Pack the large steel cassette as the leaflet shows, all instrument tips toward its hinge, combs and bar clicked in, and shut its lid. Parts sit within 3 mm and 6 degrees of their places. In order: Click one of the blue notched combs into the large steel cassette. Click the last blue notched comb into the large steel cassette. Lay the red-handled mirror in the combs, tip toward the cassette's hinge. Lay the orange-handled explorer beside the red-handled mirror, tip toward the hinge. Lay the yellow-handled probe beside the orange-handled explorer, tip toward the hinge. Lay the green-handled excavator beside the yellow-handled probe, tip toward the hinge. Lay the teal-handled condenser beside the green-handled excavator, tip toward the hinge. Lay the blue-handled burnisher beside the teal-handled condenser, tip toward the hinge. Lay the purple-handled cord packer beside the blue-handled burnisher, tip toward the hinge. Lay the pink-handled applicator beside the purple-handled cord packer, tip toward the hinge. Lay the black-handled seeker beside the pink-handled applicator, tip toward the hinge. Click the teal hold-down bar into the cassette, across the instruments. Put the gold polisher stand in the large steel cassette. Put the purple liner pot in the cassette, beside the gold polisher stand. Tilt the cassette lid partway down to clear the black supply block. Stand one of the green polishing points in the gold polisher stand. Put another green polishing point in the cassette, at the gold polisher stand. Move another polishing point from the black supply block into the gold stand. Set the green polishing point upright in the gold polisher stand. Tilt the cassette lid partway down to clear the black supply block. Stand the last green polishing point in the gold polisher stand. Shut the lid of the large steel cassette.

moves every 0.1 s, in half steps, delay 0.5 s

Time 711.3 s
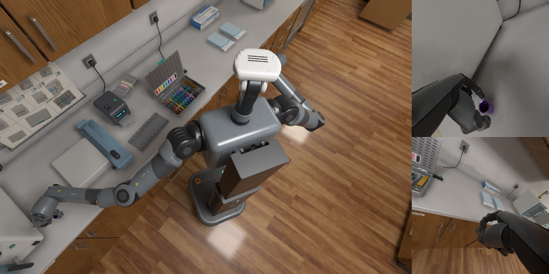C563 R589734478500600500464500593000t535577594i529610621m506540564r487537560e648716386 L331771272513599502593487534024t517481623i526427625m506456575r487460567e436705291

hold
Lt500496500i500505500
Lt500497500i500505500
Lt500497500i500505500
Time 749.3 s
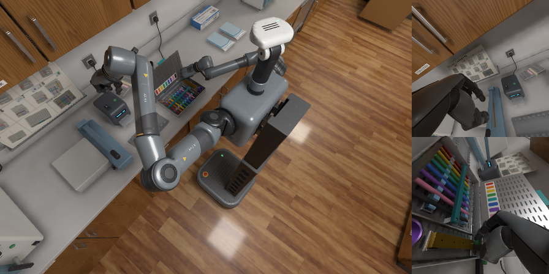C563 R476767498474588541407489464000t517534623i525558625m506544570r487541562e597709492 L420657378500600501597500474011t517473623i525435625m506456575r487460567e476643292

hold
Rt501502500i500498500
Rt500501500i500499500
Rt500499500i500501500
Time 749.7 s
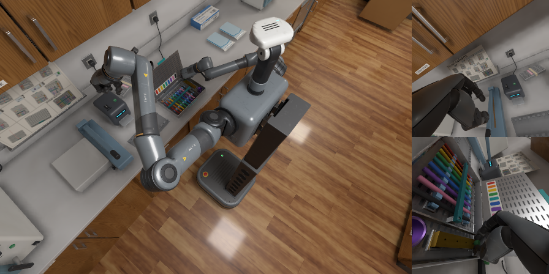C563 R476769498474588541407489464000t517534623i525558625m506544570r487541562e597710492 L420657378500600501597500474011t517473623i525435625m506456575r487460567e476643292

Rt500499500
Rt500498500i500502500
hold
hold
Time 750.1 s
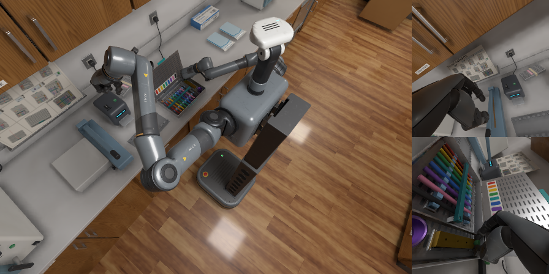C563 R476769498474588541407489464001t517534623i525558625m506544570r487541562e597710492 L420657378500600501597500474011t517473623i525435625m506456575r487460567e476643292

Rt500499500i500501500m500500502r500500502
R500498500
R500486500
R503470503t500498500i500501500 L502500502
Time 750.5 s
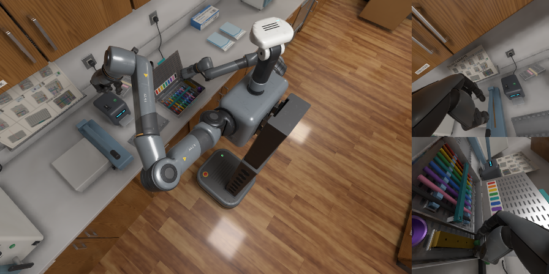C563 R476769498474588541407489464003t517533623i525560625m506544570r487541562e597710492 L420657378500600501597500474011t517473623i525435625m506456575r487460567e476643292

R520462512496502499500i500502500m500500501r500499501
R535460526492506498500m500500502r500499502
R541456548481514494500m500500502
R537456565470526489500m500500502
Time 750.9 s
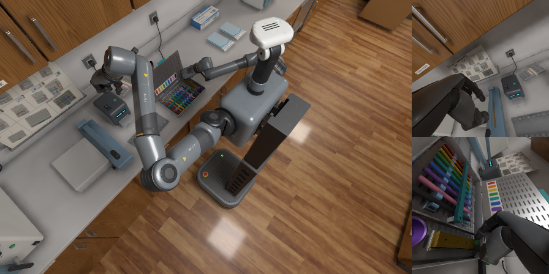C563 R476768497474588541407489464004t517532623i525561625m506544572r487541564e597710492 L420657378500600501597500474011t517473623i525435625m506456575r487460567e476643292

R518466569464536486500r500500501
R499480561462540486500 L498500500
R481498551464544486500
R470512545468544487500 L498500498
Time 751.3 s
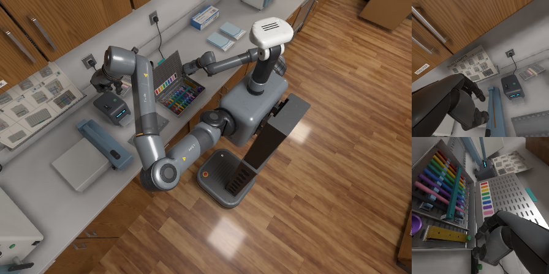C563 R481760501476590537406489468007t517530623i525563625m506544573r487540566e601703494 L420658378500600501597500474011t517473623i525435625m506456575r487460567e476643292

R460528534475536491500
R454538523483526492500
R462534514493516494500 L500500500
R474522509
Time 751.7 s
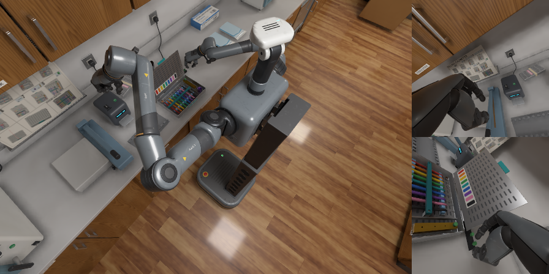C563 R485754514492598516400492496007t517530623i525563625m506544575r487540567e601692499 L420657378500600501597500474011t517473623i525435625m506456575r487460567e476643292

R491512504502502500500 L500500500
hold
R502500500
hold
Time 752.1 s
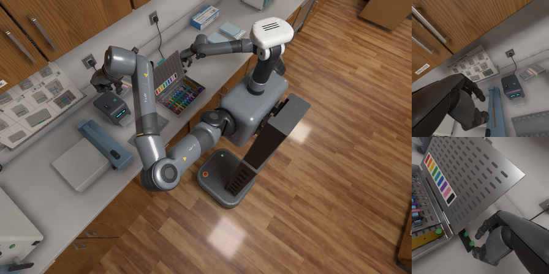C563 R476761520501600499402501521007t517530623i525563625m506544575r487540567e588698499 L420657378500600501597500474011t517473623i525435625m506456575r487460567e476643292

hold
hold
hold
R500508500
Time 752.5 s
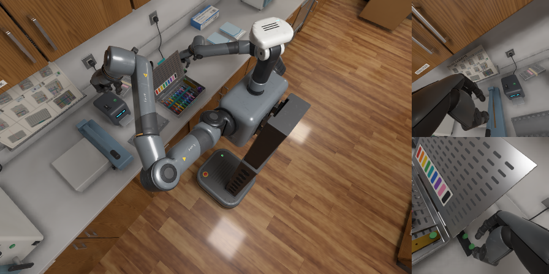C563 R474763521501600499403502523007t517530623i525563625m506544575r487540567e584700498 L420657378500600501597500474011t517473623i525435625m506456575r487460567e476643292

R500518500498500502500
R498524500
R498524500
R500520500
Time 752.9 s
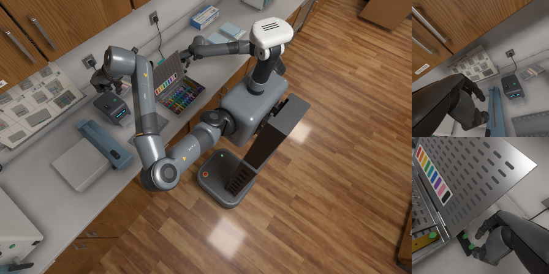C563 R474763521501600500403501523007t517530623i525563625m506544575r487540567e584700498 L419658378500600501597500474011t517473623i525435625m506456575r487460567e476643292

R502514500e498498502
hold
R500500500
hold
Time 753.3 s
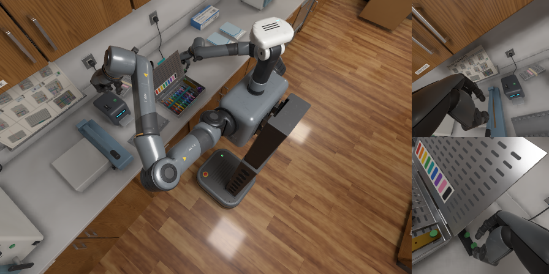C563 R474767521501600498403501523007t517530623i525563625m506544575r487540567e583701497 L420657378500600501597500474011t517473623i525435625m506456575r487460567e476643292

Rt500504500i499495500
hold
Rt500504500i499495500
Rt500504500i499495500
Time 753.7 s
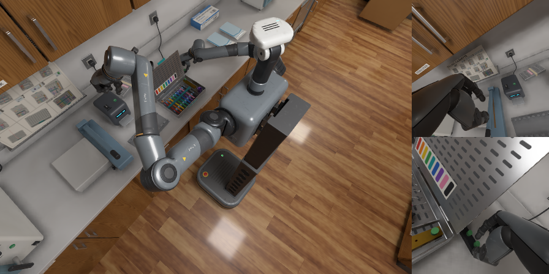C563 R474770521501600499403501523007t517530623i525563625m506544575r487540567e582702497 L420657378500600501597500474011t517473623i525435625m506456575r487460567e476643292

Rt501500500i500499500
Rt501502499i500497498m500500499r500500499
Ri500497498m500500497r500500497
R502500500t500505499i499495499
Rm500500497r500500497
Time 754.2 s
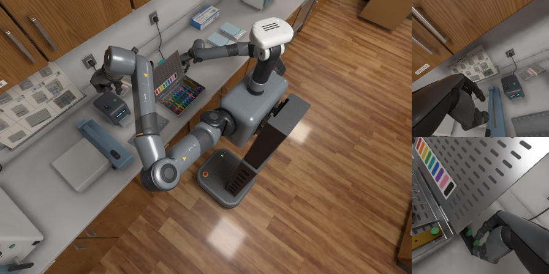C563 R474770521501600499403501523001t517533624i525559625m506544575r487540567e582702497 L420657378500600501597500474011t517473623i525435625m506456575r487460567e476643292

hold
Rr500501499
R500492500
R500476500
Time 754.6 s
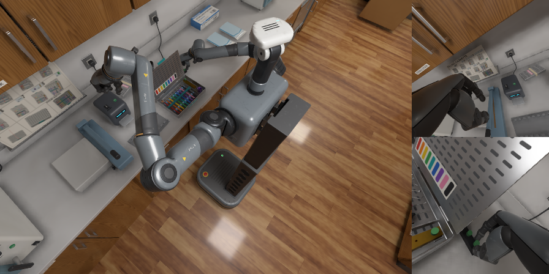C563 R474770521501600499403501523001t517533623i524557624m506544573r487540565e582702497 L420657378500600501597500474011t517473623i525435625m506456575r487460567e476643292

R509460496
R522448484500502500500
R542444468500508498500
R558444451501516494500
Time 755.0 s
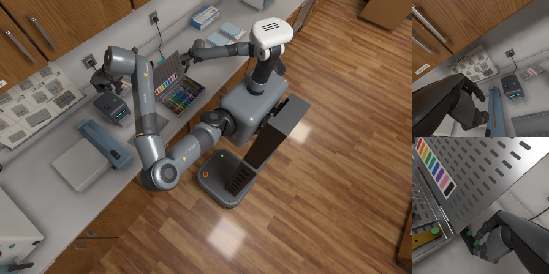C563 R474769521501600499403501523000t516534624i524557625m506544571r487541563e583701497 L420657378500600501597500474011t517473623i525435625m506456575r487460567e476643292

R550466439499516494500
R523500429498506498500
R496530425500494500500
R478546430500484502500
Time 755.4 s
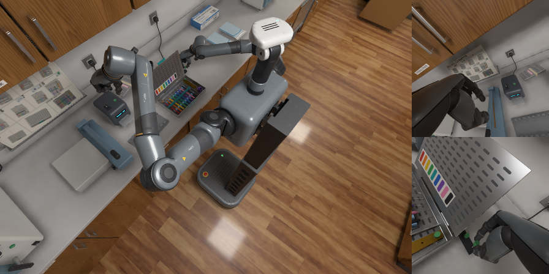C563 R477760519501600499403501524000t516534624i524557625m506544571r487541563e586698498 L419658378500600501597500474011t517473623i525435625m506456575r487460567e476643292

R477542444497484503500
R488532463498490502500
R496518481
R500508492
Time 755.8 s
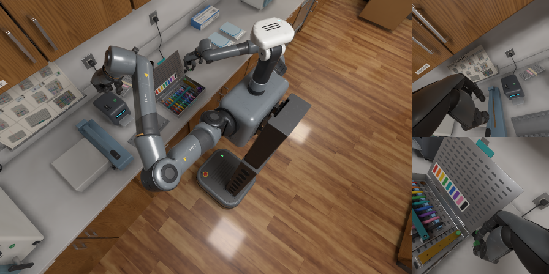C563 R485756505503600499405503531000t516534624i524557625m506544571r487541563e597696498 L420657378500600501597500474011t517473623i525435625m506456575r487460567e476643292

hold
hold
hold
hold
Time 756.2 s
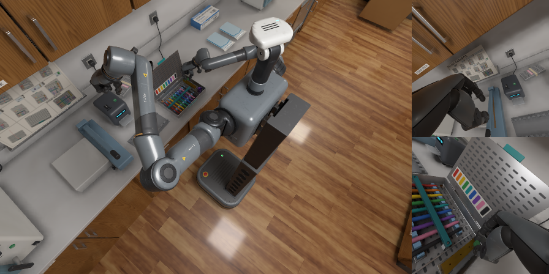C563 R481764495502600499403502522000t516534624i524557625m506544571r487541563e594703496 L419658378500600501597500474011t517473623i525435625m506456575r487460567e476643292

hold
R502500500500500502500
R502500502499500504500
R502500502498500508500
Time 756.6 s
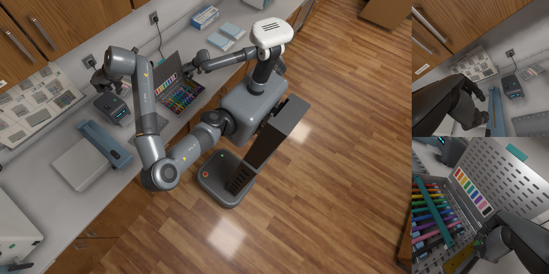C563 R481765494502600499403502523000t516534624i524557625m506544571r487541563e593704496 L420657378500600501597500474011t517473623i525435625m506456575r487460567e476643292

R503500503495500513500
R506502501495500515500t502504499m500500499r500500499
R504504501496500511500
R500504500496500507500
R500506500
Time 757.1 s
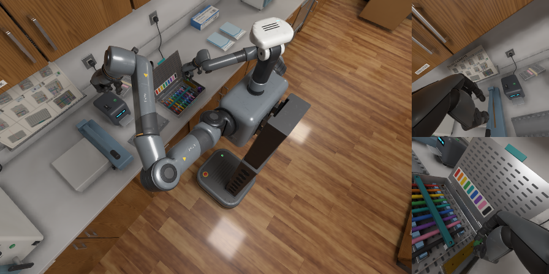C563 R481765494500600498403501523000t516534624i524557625m506544571r487541563e594704496 L420657378500600501597500474011t517473623i525435625m506456575r487460567e476643292

hold
R498504500
R500504500
R500506500
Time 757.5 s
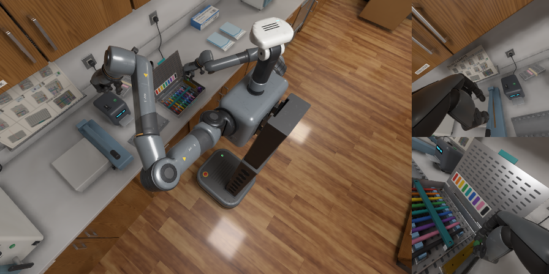C563 R482765495491599495403492523000t516534624i524557625m506544570r487541562e599705494 L420657378500600501597500474011t517473623i525435625m506456575r487460567e476643292

R500506500
R500508498
R500508498
R500508500
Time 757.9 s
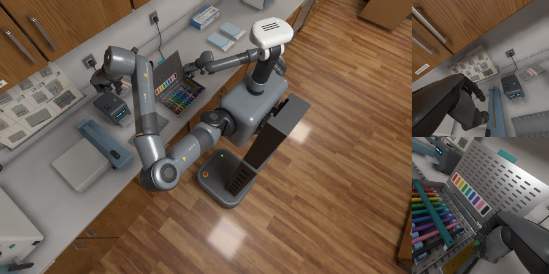C563 R482766495490599495403491523000t517534624i524557625m506544570r487541562e599706494 L419657378500600501597500474011t517473623i525435625m506456575r487460567e476643292

R502506500
hold
hold
hold
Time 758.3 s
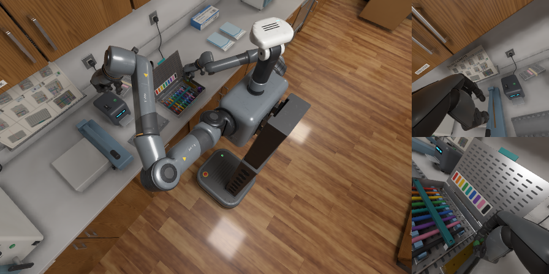C563 R482767495490599495403491523000t517534624i524557625m506544570r487541562e599706494 L420657378500600501597500474011t517473623i525435625m506456575r487460567e476643292

R500500500 L502484502
L506468511498502500500
L523466536498506502500
L540474562498510502500
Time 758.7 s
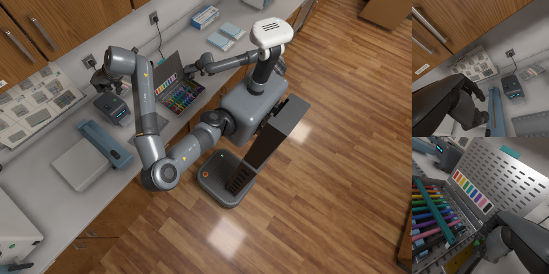C563 R482769495490599494403491523000t517534624i524557625m506544570r487541562e599707493 L420657378500600501597500474011t517473623i525435625m506456575r487460567e476643292

R502500502 L554502579498516502500
Rt501503500i500497499 L561532587498520502500
Rt500501500i500499500 L561554585502524500500e473498529
R500498500t500499500i500501500 L559564578506526499500e484500517
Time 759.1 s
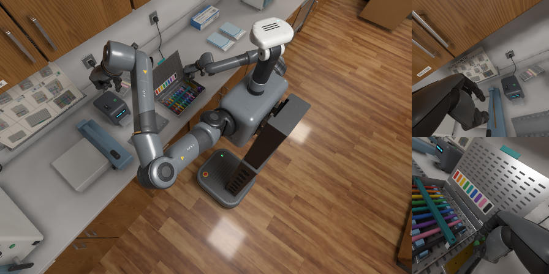C563 R482768495490599495403491523000t517534624i524557625m506544570r487541562e599707493 L421653380500600500596500473011t517473623i525435625m506456575r487460567e474643293

R498484498i500501500 L556572571509528498500
R500470498t500501500i500499500e502482509 L550576564509528498500
R506472501t500500499i500499500e508478510 L533560546507522497500
R513484505498500502500t500497500i500503500e513480507 L521540527507514497500
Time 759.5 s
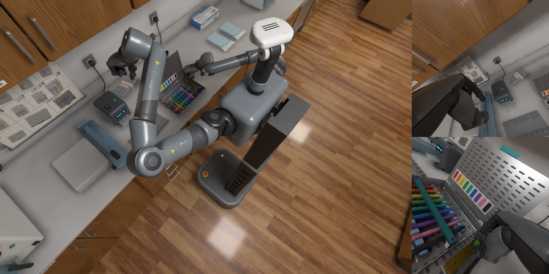C563 R482769495490599495403491523001t517534624i524557625m506544570r487541562e599707493 L433656397498600499592501461011t517473623i525435625m506456575r487460567e464643302

R517488506496500501500t501494500i501507499m500500502r500500502e518484504 L513528517507510497500
R517486506m500500503r500499503e516484503 L513526515504510499500
R518488504498500502500t500499500i500503500m500500504r500499504 L513528517504510499500e486524507
R517488506496500501500m500500503 L512528519504510499500e473550513
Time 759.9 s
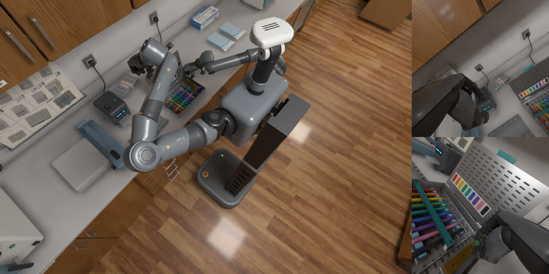C563 R482764495489599495403491523002t516533624i524558626m506544570r487541562e599705494 L444671412500600504582502443011t517473623i525435625m506456575r487460567e461644306

R515494514494500501500i500499500r500500502 L512532521504512499500e465574519
R511500527488500499500m500500501 L512538521505514497500e460606526
R508504537484502499500 L512544521505516495500e461634537
R505506542482504500500 L510546519507516495500e477642540
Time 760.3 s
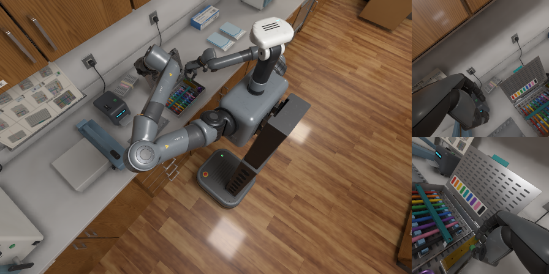C563 R485762496489599493403491523010t517528624i525564625m506544572r487541564e603701495 L447677416501600507577504437011t517473623i525435625m506456575r487460567e460645306

R503506544482506500500 L510548519507516495500e494630536
R477502558483518492500 L511570523510522492500e513604505
R448504569486530481500 L509594526512530490500e529580482
R424508549492530478500 L496596520512528490500
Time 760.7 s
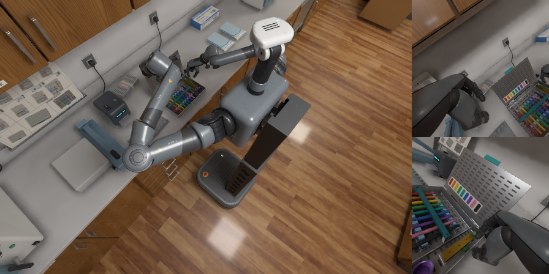C563 R489761500488598486403492524008t517529624i525563625m506544574r487540566e605697496 L450684421504599511571505430011t517473623i525435625m506456575r487460567e453661310

R417510523500524482500 L484584509510520490500
R436512505503514488500 L482562500506510493500
R462510498 L488536497502504498500
R486506499 L498514500
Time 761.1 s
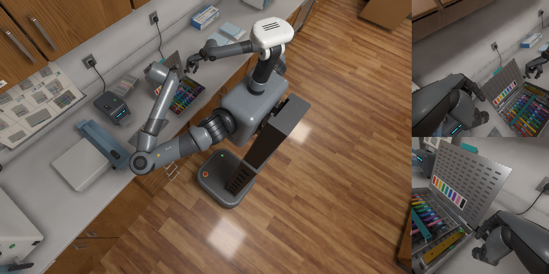C563 R486762511490596474406499534008t517529624i525563625m506544575r487540567e601694498 L453698426511598516559506420011t517473623i525435625m506456575r487460567e451688316

R498502502502502500500
L502500502500500500500
hold
hold
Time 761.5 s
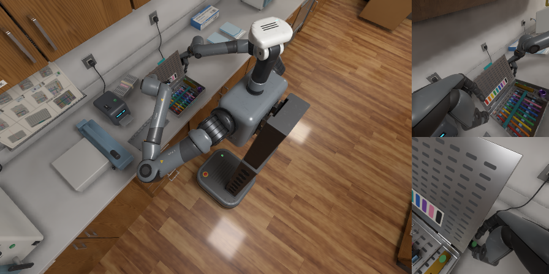C563 R471764515497596472412511547008t517529624i525563625m506544575r487540567e582698498 L450714428519596520550508414011t517473623i525435625m506456575r487460567e457698311

hold
hold
hold
hold
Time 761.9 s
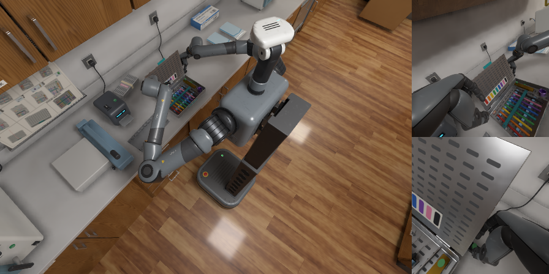C563 R470765516497596473413511548008t517529624i525563625m506544575r487540567e580699497 L450715428519596520549509413011t517473623i525435625m506456575r487460567e458699310

R500510500 L498500498
R500520498
R500522498
R502518500
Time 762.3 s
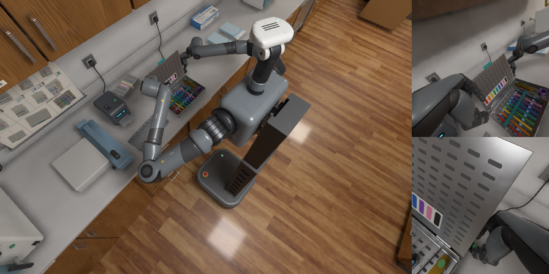C563 R470765516497596473413511548008t517529624i525563625m506544575r487540567e580699497 L450715428519596520549509413011t517473623i525435625m506456575r487460567e458699310

R502512500
hold
R500500500
Rt500503500i500497500
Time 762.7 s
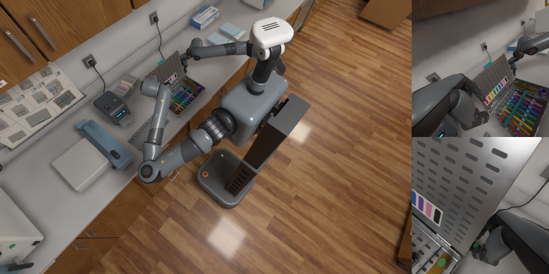C563 R470768515497596473413511548008t517529624i525563625m506544575r487540567e579700497 L450715428519596520549509413011t517473623i525435625m506456575r487460567e458699310

Rt500505500i499495500
Rt500505500i499494500
Rt500505500i499494500
Rt500505500i499494500
R502500500t501503499i500496499 L502500502
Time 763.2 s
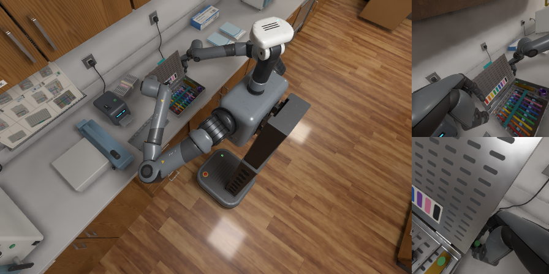C563 R470770515497596473413511548008t517529624i525563625m506544575r487540567e579702496 L450715428519596520549509413011t517473623i525435625m506456575r487460567e458699310

Ri500496498m500500498r500500498
Rm500500497r500500497 L500500500
Rt501503499
Ri500497499m500500497r500500498
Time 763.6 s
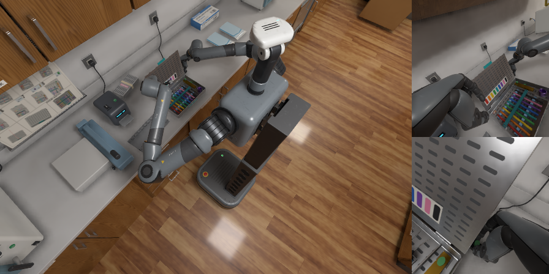C563 R470770515497596473413511548001t516534624i524558626m506544575r487540567e579702496 L450715428519596520549509413011t517473623i525435625m506456575r487460567e458699310

hold
R500498500
R500486500
R502472500
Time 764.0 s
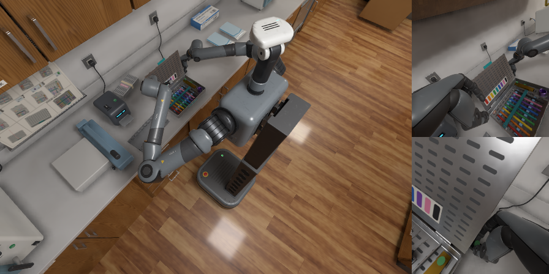C563 R470770516497596473413511548000t516534624i524557625m506544572r487540564e579702496 L450715428519596520549508413011t517473623i525435625m506456575r487460567e458699310

R510468502500498500500
R522468503502496502500
R545464500503486503500
R567460492503472503500
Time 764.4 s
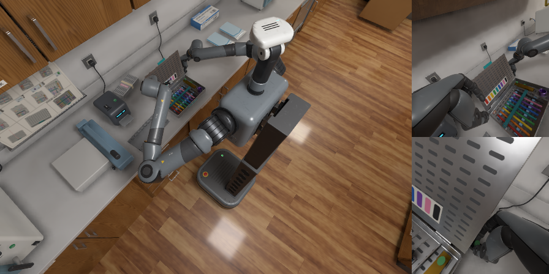C563 R470770515497596473413511548000t516534624i524558625m506544570r487540563e579702496 L450715428519596520549509413011t517473623i525435625m506456575r487460567e458699310

R568464470503460505500e567452512 L502498500
R557474443503454505500e554460507
R532492417500456500500
R513508403497460495500 L497500497
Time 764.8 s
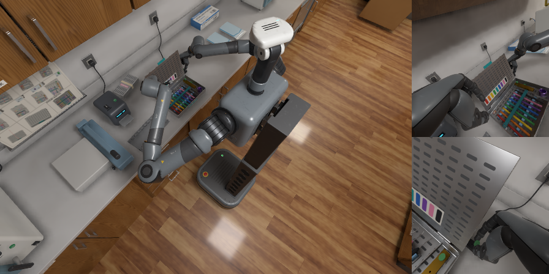C563 R474763516497597474412509546000t516534624i524557625m506544570r487540563e583699498 L450715428519596520549508413011t517473623i525435625m506456575r487460567e458699310

R496528413495468493500
R489538436495478493500
R489534467497490495500
R494526490498496498500
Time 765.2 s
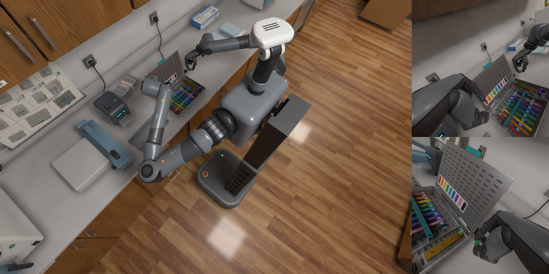C563 R487756507501597477402505519000t516534624i524557625m506544570r487540563e596690500 L450715428519596520549508413011t517473623i525435625m506456575r487460567e457699311

R500514502 L503500503
R500504500
hold
hold
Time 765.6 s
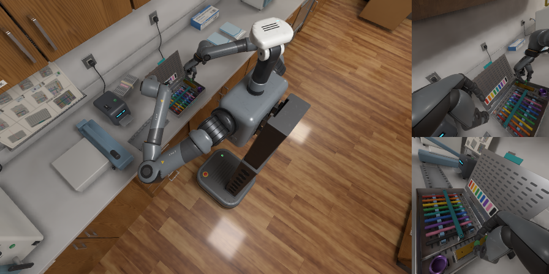C563 R487762491510597476401510498000t516534624i524557625m506544570r487540563e594693500 L449715428519596520549509413011t517473623i525435625m506456575r487460567e458699310

hold
R507500497
R512500492
R517500485502500498500
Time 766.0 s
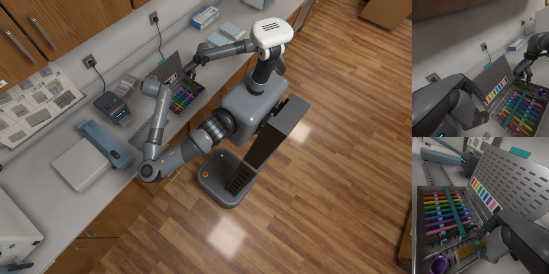C563 R486765491511596476401510497000t516534624i524557625m506544570r487540563e592695499 L450715428519596520549509413011t517473623i525435625m506456575r487460567e457699311

R520500482
R517500485502500498500 L498500498
R513500488
R508500493
hold
